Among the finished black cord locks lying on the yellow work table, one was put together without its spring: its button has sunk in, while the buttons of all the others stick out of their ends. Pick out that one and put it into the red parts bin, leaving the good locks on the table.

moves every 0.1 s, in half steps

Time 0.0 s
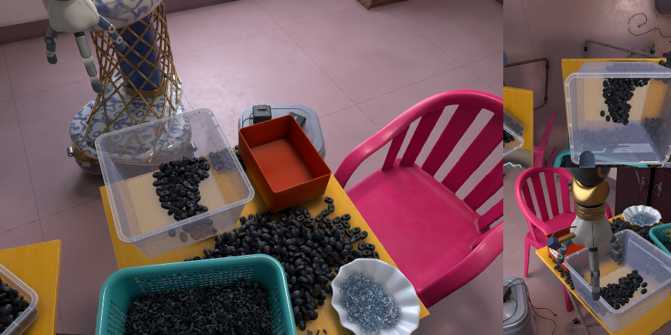C552 R421628416499600499599500489142t500418647i571541647m429541647e391515473

hold
R505500502t500506500i495497500m505497500
R514500504t500512500i490494500m510494500
R531500506i490494500m510494500
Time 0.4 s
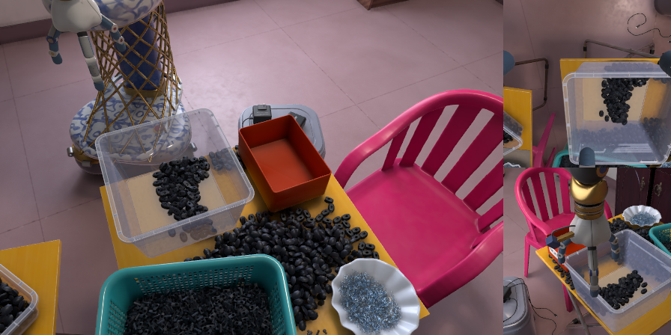C552 R423628417499600499599500489130t500427647i564537647m436537647e391515473

R549500510t500509499i491495499m509495499
R570500516497500499500t500506500i491495500m509495500
R587502521t500506500i490495500m510495500
R597502522497500499500t500506500i490494500m510494500
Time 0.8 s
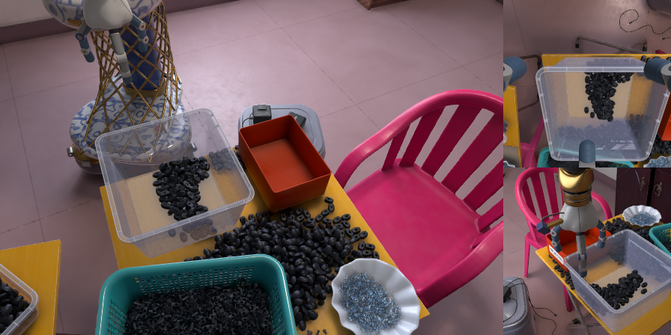C552 R439628420500600498599500489108t500435647i553531647m447531647e398516473

R599502523t500507500i490494500m510494500
R601502522498500496500t500507500i490494500m510494500
R601502522t500508500i490494500m510494500
R599502523496500497500t500508500i490494500m510494500
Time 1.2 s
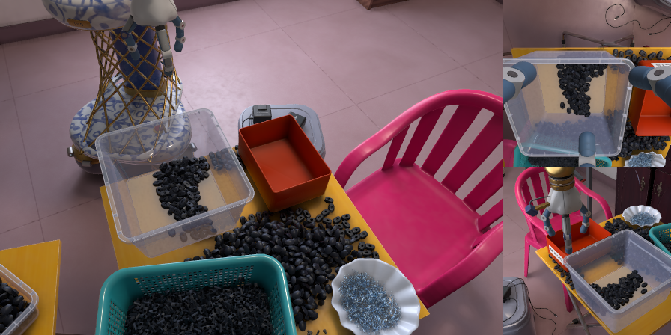C552 R460628425501600497599499489084t500444647i541524647m459524647e408519471

R599502523t500509500i490494500m510494500
R600502525t500509500i489494500m511494500
R601502522498500496500t500509500i489494500m511494500
R604502523496500497500t500512500i489494500m511494500
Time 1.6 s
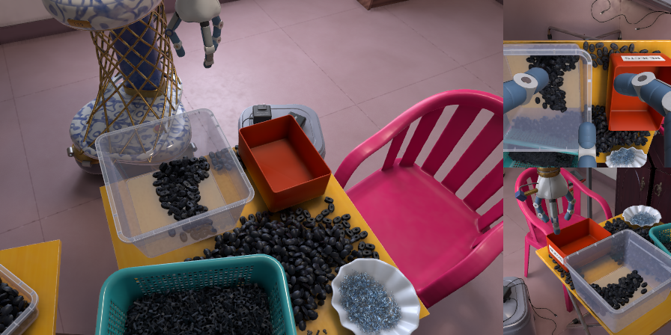C552 R481629430502600495599498489059t500455647i529517647m471517647e420524470

R599502523t500512500i489494500m511494500
R599502523496498497500t500512500i490494500m510494500
R598502521t500512500i495497500m505497500
R589502520t500512500i496497500m504497500
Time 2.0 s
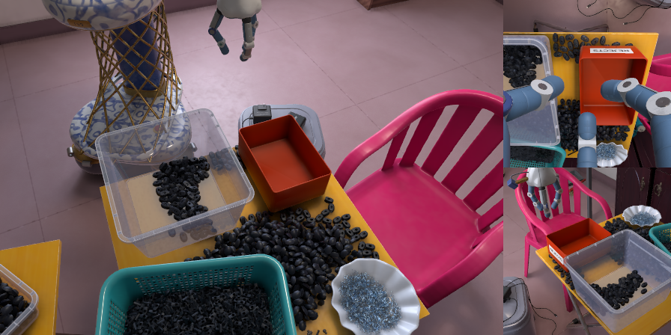C552 R502629434502600493599497490034t500470647i519511647m481511647e433532471

R576502518t500512500
R555500513496500497500t500507497i489493495m511493495
R536500507t500502500i499500500m501500500
R518500504499500498500t500502500i501501500m499501500
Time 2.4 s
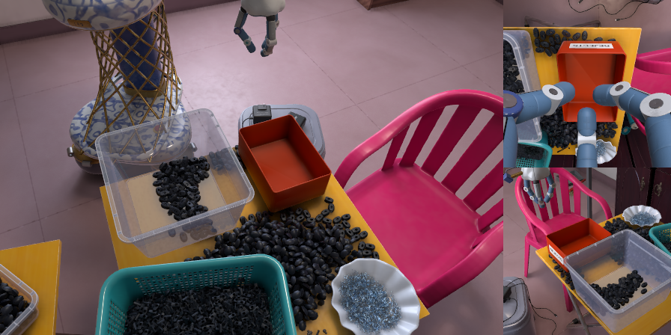C552 R513629437503600492599496490019t500478646i514508645m486508645e441538472

hold
hold
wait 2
R500500500
R500506500e499508498
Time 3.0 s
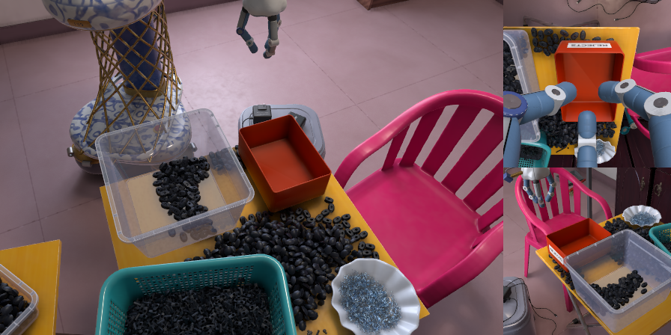C552 R513629437503600492599496490024t500480646i517510647m483510646e441538472

R500518500e499518498
R500532500e500530500
R498542501e500538500
R498552501e502546499
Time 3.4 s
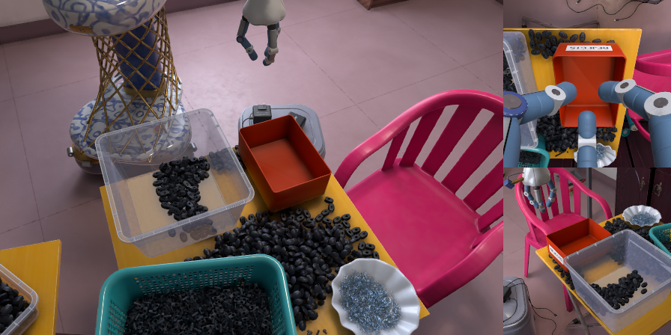C552 R513636437503600492599496490024t500480646i517510647m482510647e442544472

R500550500e502546499
R500544500e500544500
R500540500e500542500
R498540501e500542500
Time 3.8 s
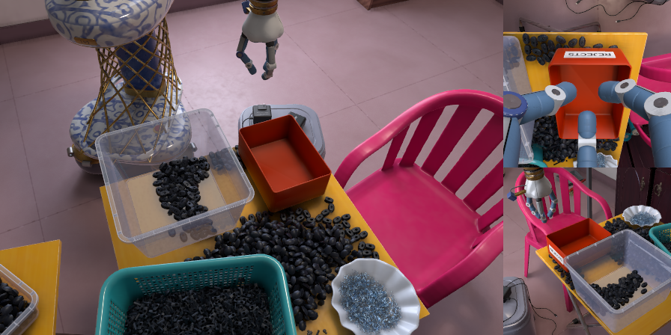C552 R513646437503600492599496490024t500480646i517510647m482510647e442554472

R500542500e500542500
R500540500e500542500
R500540500e500542500
R500540500e500542500
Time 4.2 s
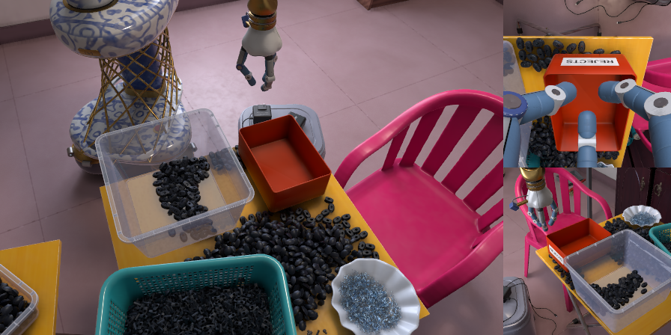C552 R513654437503600492599496490024t500480646i517510647m482510647e442562472

R498542501e500542500
R500544500e500542500
R500538500e500540500
R500538500e500540500
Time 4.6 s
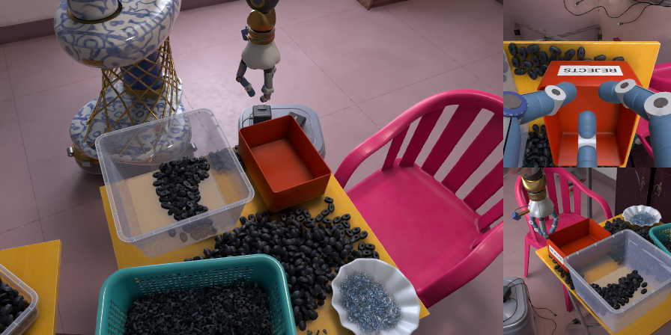C552 R513663437503600492599496490024t500480646i517510647m482510647e442571472

R498538501e498540501
R500538500e498542501
R500530500e496540502
R500520500e498526501
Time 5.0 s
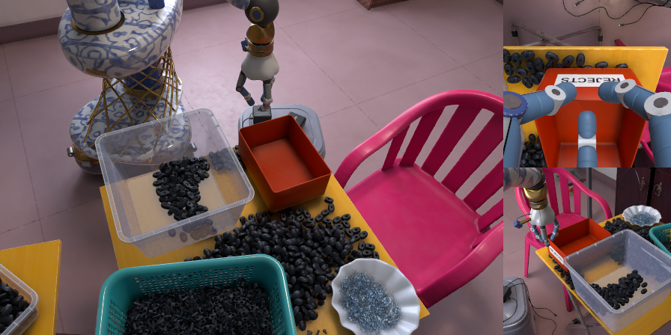C552 R513671437503600492599496490024t500480646i517510647m482510647e441580472

hold
hold
hold
hold
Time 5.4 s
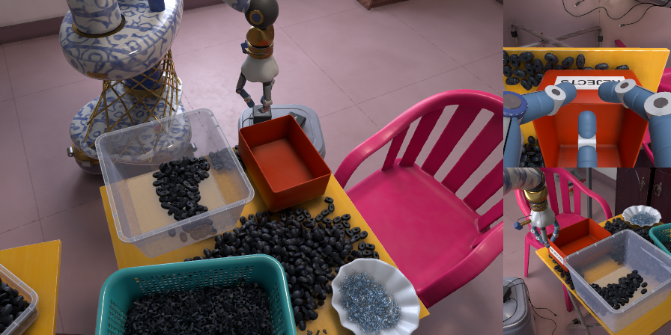C552 R513672437503600492599496490024t500480646i517510647m482510647e441581472

R503504494497500499500
R508510486492500498500
R515520478485500494500
R520528471482502492500
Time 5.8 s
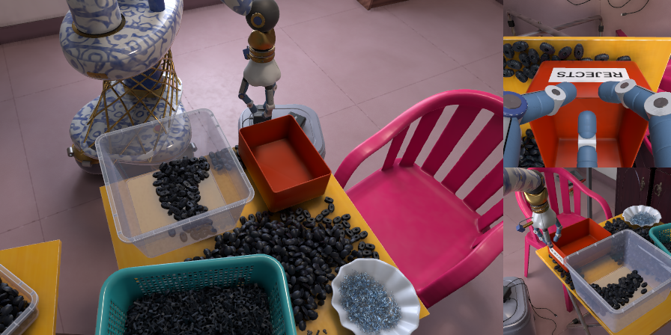C552 R515675433506599485599492490024t500480646i517510647m482510647e443582473

R519536471484502493500
R514540481487500493500
R506544490
R503544496
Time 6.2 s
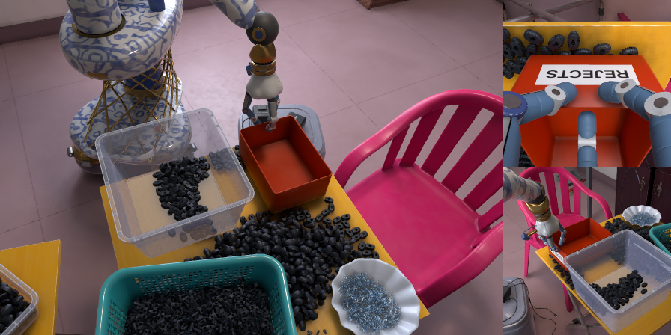C552 R518683429509597478599488490024t500480646i518510647m482510647e446585473

R502536499
R500526500
R498512501
R498504501
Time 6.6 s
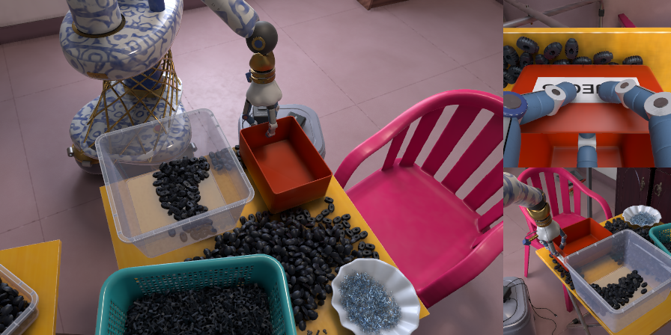C552 R518688429510597478599488490024t500480646i518510647m482510647e447588472

hold
hold
Rt500502500i498499500m502499500
Rt500504500i496498500m504498500
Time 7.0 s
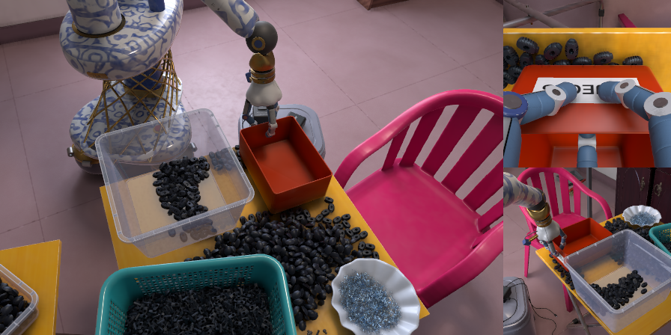C552 R518688429510597478599488490022t500481646i517510647m483510647e447588472

Rt500504500
Rt500504500i496498500m504498500
Rt500504500i496497500m504497500
Rt500504500i496497500m504497500
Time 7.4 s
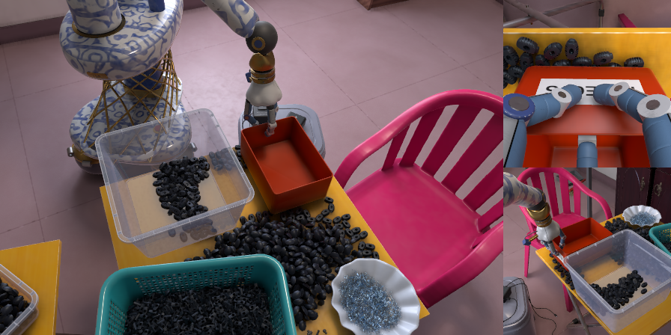C552 R518688429510597478599488490012t500486646i512507647m488507647e447588472

Rt500504500i496497500m504497500
Rt500505500i495498500m505498500
Rt500505500i495498500m505497500
Rt500505500i495497500m500500499
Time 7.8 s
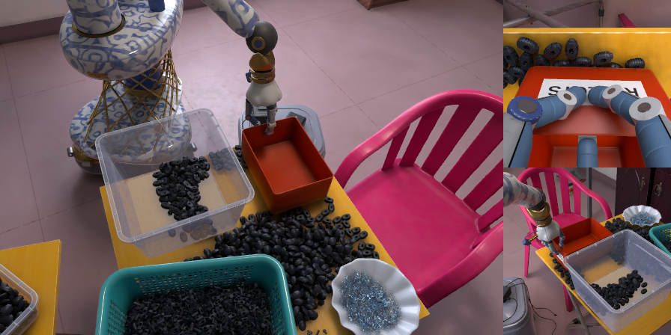C552 R518688429510597478599488490004t500490647i508505647m490506648e447588472

Rt500506500i499500500
Rt500509495i488493493m514491492
Rt500518488i477487481m527484481
Rt500526479i467481468m537478468
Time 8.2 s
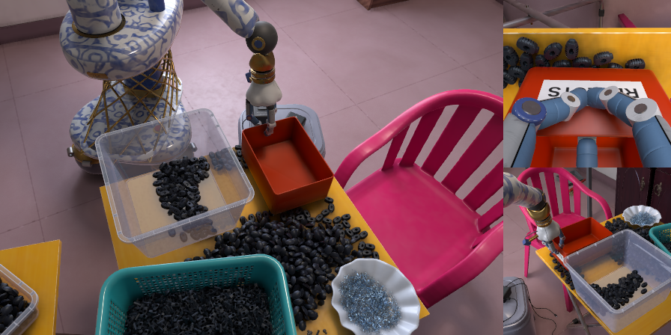C552 R518688429510597478599488490000t500494646i506503646m491505647e447588472

Rt500525481i468482470
Rm535480469
hold
hold
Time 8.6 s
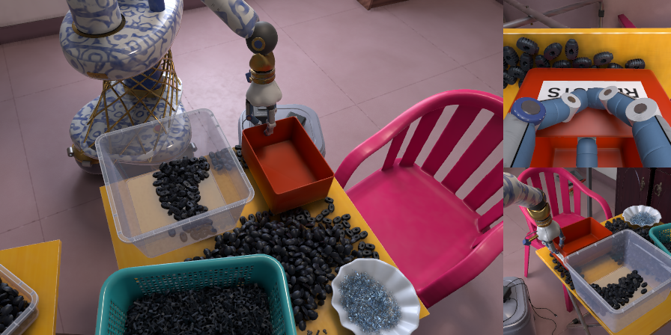C552 R518688429510597479599488490000t500494645i506502646m491505647e447588472

hold
R500494500
R500488500
R500480500
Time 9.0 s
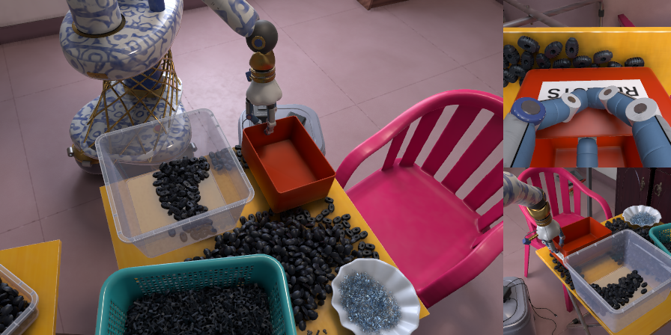C552 R518687429509597479599488490000t500494645i506502646m491505647e447588472

R500474500
R500476500
R500482500497500499500
R500490500
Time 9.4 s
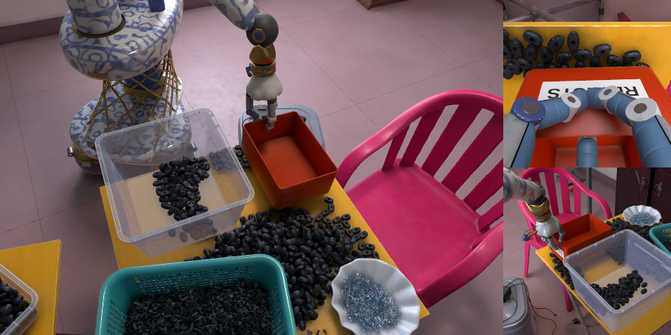C552 R518683429510597478599488490000t500494645i506502646m491505647e446586473

hold
hold
hold
hold
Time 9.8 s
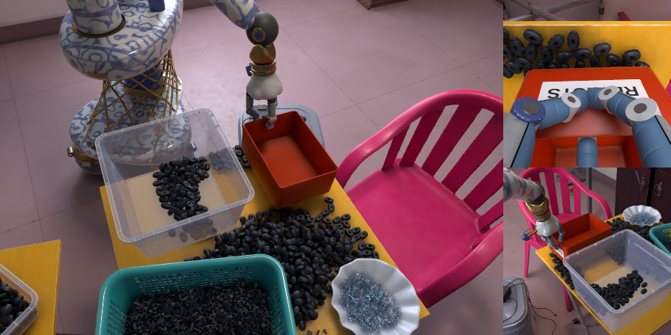C552 R518683429510597478599488490000t500494645i506502646m491505647e446585473

hold
hold
hold
hold
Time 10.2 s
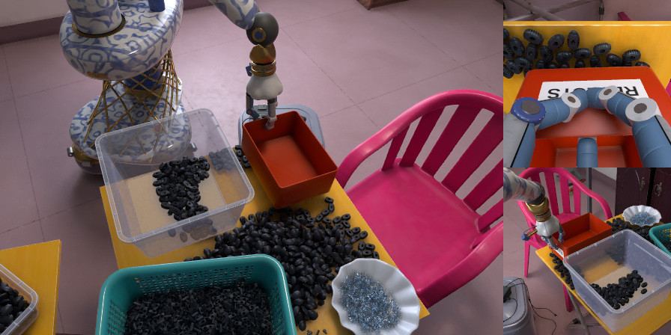C552 R518683429509597478599488490000t500494645i506502646m491505647e446585473

hold
hold
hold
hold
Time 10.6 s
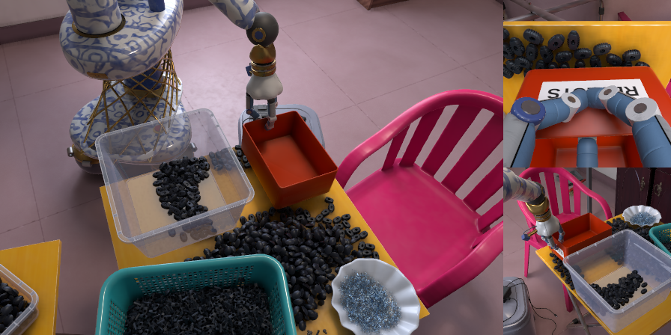C552 R518683429509597478599488490000t500494645i506502646m491505647e446585473

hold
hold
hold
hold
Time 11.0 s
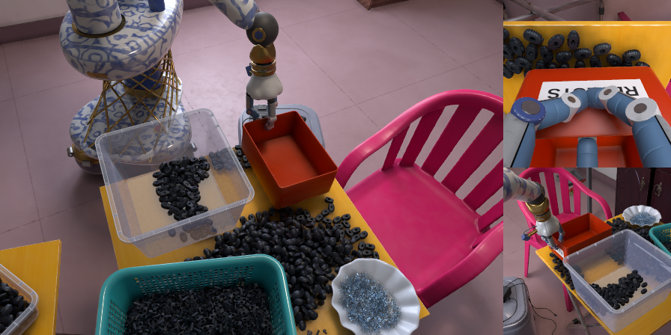C552 R518683429510597478599488490000t500494645i506502646m491505647e446585473

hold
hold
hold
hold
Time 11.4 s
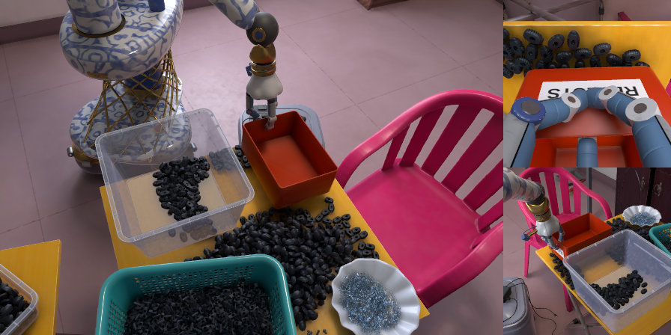C552 R518683429510597478599488490000t500494645i506502646m491505647e446585473

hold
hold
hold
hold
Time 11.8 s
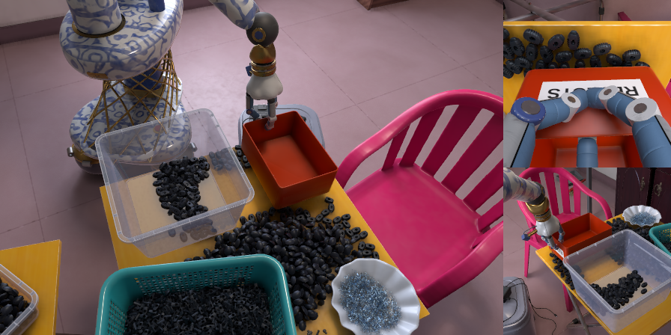C552 R518683429510597478599488490000t500494645i506502646m491505647e446585473

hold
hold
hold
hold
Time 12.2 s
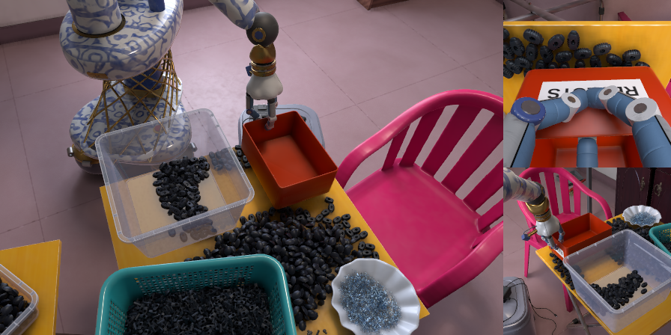C552 R518683429510597478599488490000t500494645i506502646m491505647e446585473

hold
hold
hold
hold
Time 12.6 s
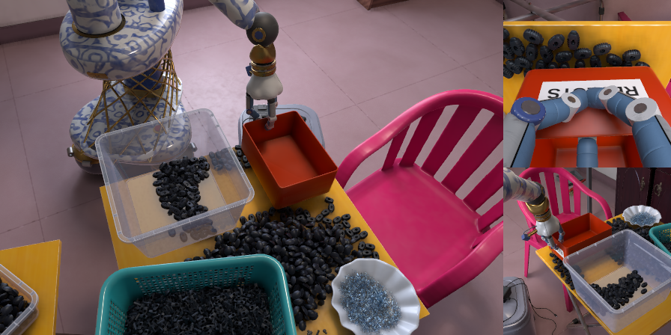C552 R518683429510597478599488490000t500494645i506502646m491505647e446585473

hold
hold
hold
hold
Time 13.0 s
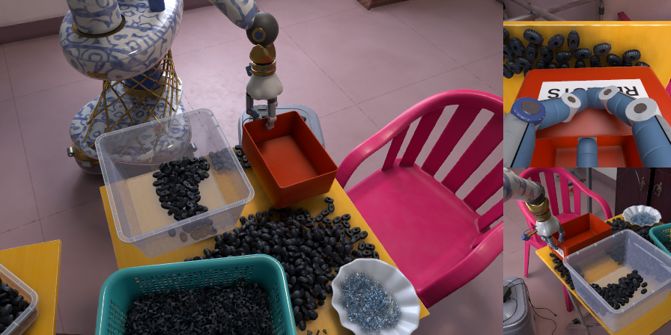C552 R518683429510597478599488490000t500494645i506502646m491505647e446585473

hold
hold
R503498494
R508498482497500499500
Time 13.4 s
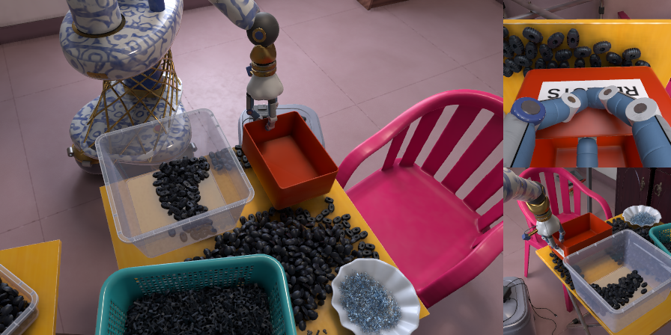C552 R519682428510597478599488490000t500494645i506502646m491505647e446586473

R514500467495500498500
R520502453494500497500
R524500444493500495500
R524500441491500496500
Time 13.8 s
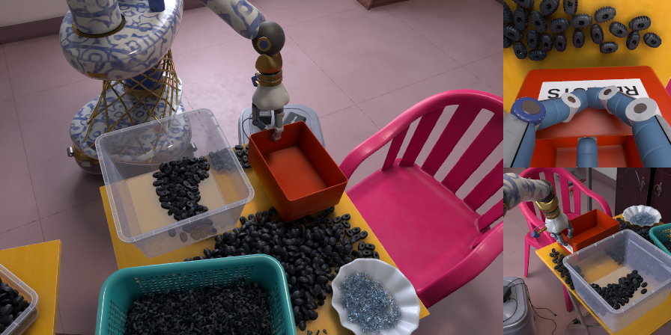C552 R523683418511596474599486491000t500494645i506502646m491505647e448593470

R527500442491500496500
R525502445491500496500
R519510455
R511518471494500497500
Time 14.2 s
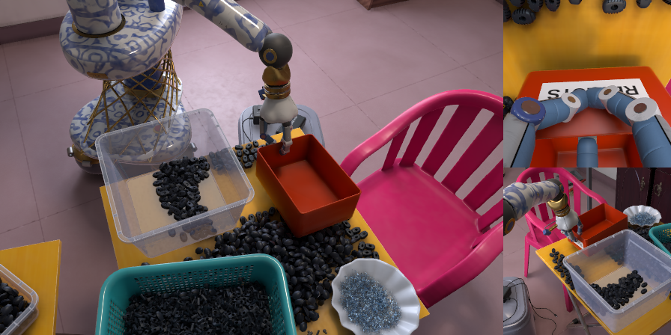C552 R527685408513595471598484491000t500494645i506502646m492505647e452604468

R506524485
R502524495
R502524499
R500518500
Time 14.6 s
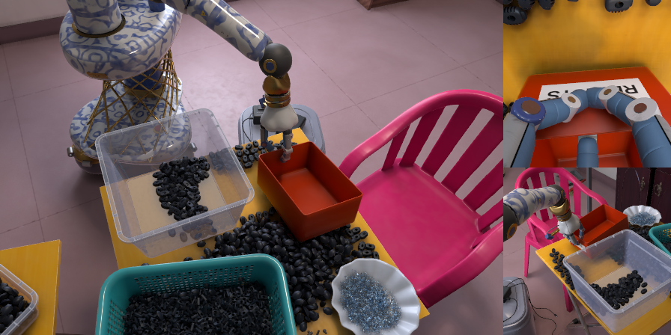C552 R528690407513594469598483491000t500494645i506502646m492505647e453608468

R500510500
hold
hold
hold
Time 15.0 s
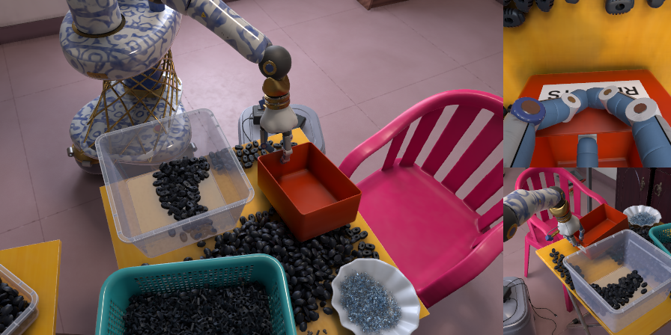C552 R528690407514594469598483491000t500494645i506502646m492505647e453609467

hold
hold
hold
hold
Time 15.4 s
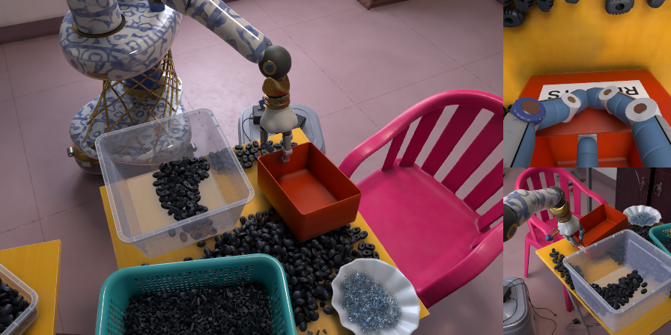C552 R528690407514594469598483491000t500494645i506502646m492505647e453609467

hold
hold
hold
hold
